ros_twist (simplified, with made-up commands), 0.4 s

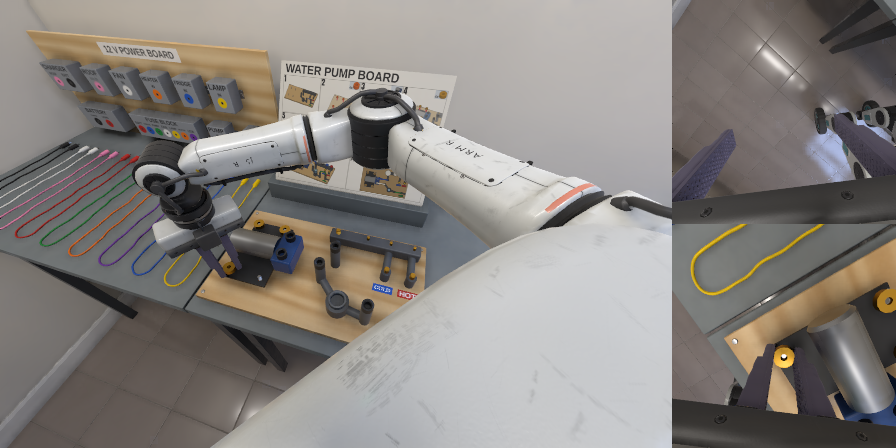R 494 -2 51, 0 0 -100, 3 -100 0, 24. L 330 430 270, 0 0 -100, 0 -100 0, 128. Base. Head -34 49. Camera 135 -44 510, 54 -37 -76, -56 -83 0

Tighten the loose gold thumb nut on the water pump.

right_twist: {linear: {x: 0.000, y: 0.000, z: -0.001}, angular: {x: 0.00, y: 0.00, z: -2.25}}
right_gripper: {position: 0.000}
left_twist: {linear: {x: 0.000, y: 0.000, z: 0.000}, angular: {x: 0.00, y: 0.00, z: 0.00}}
left_gripper: {position: 0.128}
cmd_vel: {linear: {x: 0.000, y: 0.000}, angular: {z: 0.000}}
head: {pan: 0.00, tilt: 0.00}
